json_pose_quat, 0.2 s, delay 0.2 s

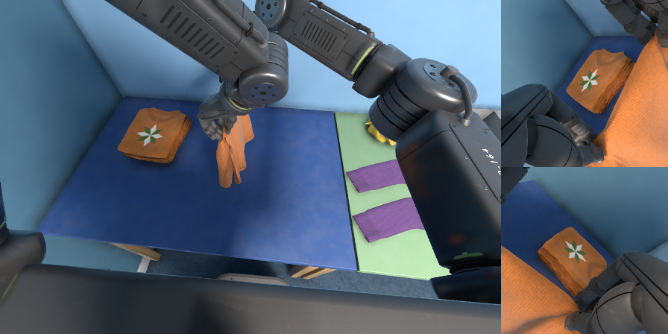R 574 87 1030, 0 1 -100, 0 100 1, 0, tips 15 30 105, 18 44 106, 2 42 107, -10 36 101, -23 40 92. L 439 91 1031, 0 0 -100, -40 -92 0, 0, tips 15 -31 105, 18 -44 106, 4 -42 106, -11 -38 102, -23 -40 92. Base. Head 4 57. Camera 124 5 1376, 54 4 -84, 8 -100 0
{"right": {"position": [0.574, 0.087, 1.030], "rotation": [0.001, 0.002, -1.000, -0.003], "gripper": 0.000, "thumb": [0.015, 0.030, 0.105], "index": [0.018, 0.044, 0.106], "middle": [0.002, 0.042, 0.107], "ring": [-0.010, 0.036, 0.101], "little": [-0.023, 0.040, 0.092]}, "left": {"position": [0.439, 0.091, 1.031], "rotation": [0.002, 0.979, -0.205, -0.001], "gripper": 0.000, "thumb": [0.015, -0.031, 0.105], "index": [0.018, -0.044, 0.106], "middle": [0.004, -0.042, 0.106], "ring": [-0.011, -0.038, 0.102], "little": [-0.023, -0.040, 0.092]}, "base": [0.000, 0.000, 0.000], "head": [0.078, 1.000]}

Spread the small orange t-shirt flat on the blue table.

{"right": {"position": [0.570, 0.126, 1.029], "rotation": [0.000, 0.002, -1.000, -0.004], "thumb": [0.019, 0.068, 0.082], "index": [0.014, 0.019, 0.092], "middle": [0.005, 0.029, 0.099], "ring": [-0.009, 0.034, 0.100]}, "left": {"position": [0.434, 0.130, 1.030], "rotation": [0.001, 0.979, -0.205, -0.002], "thumb": [0.018, -0.069, 0.081], "index": [0.015, -0.018, 0.092], "middle": [0.004, -0.030, 0.099], "ring": [-0.010, -0.038, 0.102]}}
